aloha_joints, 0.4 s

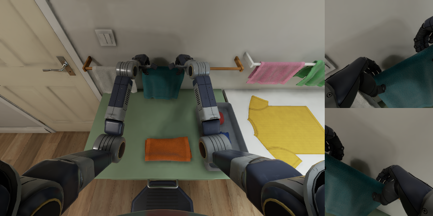R joints -8 40 -1 70 4 -49 10, 713 -85 1071, 38 21 -90, 92 0 39, 37, tips 15 21 124, 21 73 125, 4 73 126, -12 73 122, -27 76 109. L joints -8 40 -2 70 3 -49 11, 714 83 1071, 39 -20 -90, -92 0 -40, 37, tips 15 -21 125, 21 -73 125, 4 -73 125, -12 -73 122, -27 -76 109. Torso joints 708. Base. Head 0 55. Camera 107 0 1559, 57 0 -82, 0 -100 0
[-0.133, 0.704, -0.036, 1.228, 0.050, -0.858, 0.187, 0.39, 0.015, -0.021, 0.125, 0.021, -0.073, 0.125, 0.004, -0.073, 0.125, -0.012, -0.073, 0.122, -0.027, -0.076, 0.109, -0.138, 0.702, -0.013, 1.230, 0.064, -0.861, 0.166, 0.39, 0.015, 0.021, 0.124, 0.021, 0.073, 0.125, 0.004, 0.073, 0.126, -0.012, 0.073, 0.122, -0.027, 0.076, 0.109, 0.708, 0.000, 0.000, 0.000, 0.000, 0.961]

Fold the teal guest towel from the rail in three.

[-0.133, 0.703, -0.036, 1.228, 0.049, -0.856, 0.187, 0.37, 0.015, -0.024, 0.125, 0.021, -0.071, 0.125, 0.004, -0.070, 0.125, -0.012, -0.071, 0.122, -0.027, -0.073, 0.109, -0.137, 0.702, -0.013, 1.229, 0.065, -0.859, 0.165, 0.36, 0.015, 0.023, 0.124, 0.021, 0.070, 0.125, 0.004, 0.070, 0.126, -0.012, 0.071, 0.122, -0.027, 0.073, 0.109, 0.708, 0.000, 0.000, 0.000, 0.000, 0.961]
